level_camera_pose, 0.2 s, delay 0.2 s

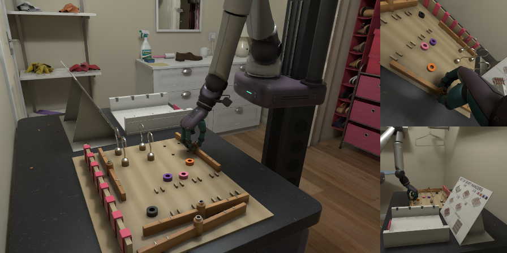R 33 440 913, 12 99 7, -87 14 -47, 15, tips 15 31 124, 24 61 125, 6 61 125, -10 38 61, -22 41 52. Base. Camera 1223, 1 37 93, 100 -3 0
R508610478512599507413514453015t500500500i500500500m500500500r500500500l500500500 B500500500

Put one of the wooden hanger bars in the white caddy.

R508605478512599507413514453000t501511497i499495499m500495498
